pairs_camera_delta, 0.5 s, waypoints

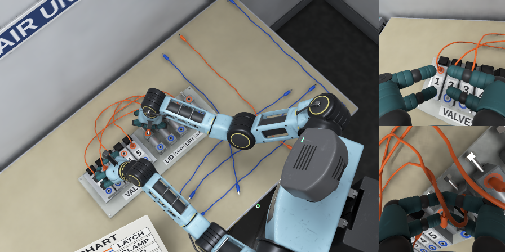R -149 -10 1751, -15 31 94, 99 11 12, 0, tips 19 -3 107, 19 6 109, -19 14 108, -19 -7 107. L -289 143 1607, -66 1 75, 51 -72 46, 13, tips 19 15 109, 19 -15 109, -19 -15 109, -19 15 109. Base. Camera 1703, -4 -33 -94

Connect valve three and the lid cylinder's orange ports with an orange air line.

R: position x=-3 y=-7 z=-18 rotation rx=+4.7 ry=-2.1 rz=-2.3 thumb thumb_x=+0 thumb_y=+11 thumb_z=-11 index index_x=+0 index_y=-19 index_z=-19 middle middle_x=+0 middle_y=-18 middle_z=-17 ring ring_x=+0 ring_y=+17 ring_z=-15 | L: position x=+0 y=+0 z=+0 grip=-1 thumb thumb_x=+0 thumb_y=+0 thumb_z=+0 index index_x=+0 index_y=+0 index_z=+0 middle middle_x=+0 middle_y=-1 middle_z=+1 ring ring_x=+0 ring_y=+0 ring_z=+0 | base forward=+0 left=+0 turn_left=+0.0
